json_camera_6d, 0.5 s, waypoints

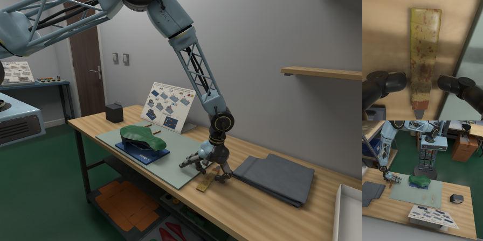R 122 236 789, -7 88 46, -83 -30 46, 40, tips 0 -33 158, 30 125 156, 0 30 160, -30 125 157. Base. Camera 514, 4 -93 -36
{"arm": {"position": [0.122, 0.236, 0.789], "rotation": [-0.549, 0.356, -0.756, -0.833, -0.304, 0.462], "gripper": 0.040, "thumb": [0.000, -0.033, 0.158], "index": [0.030, 0.125, 0.156], "middle": [0.000, 0.030, 0.160], "ring": [-0.030, 0.125, 0.157]}, "base": [0.000, 0.000, 0.000]}

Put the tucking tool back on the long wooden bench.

{"arm": {"position": [0.126, 0.158, 0.759], "rotation": [-0.551, 0.349, -0.758, -0.832, -0.306, 0.464], "gripper": 0.040, "thumb": [0.000, -0.033, 0.158], "index": [0.030, 0.125, 0.157], "middle": [0.000, 0.030, 0.160], "ring": [-0.030, 0.126, 0.156]}, "base": [0.000, 0.000, 0.000]}
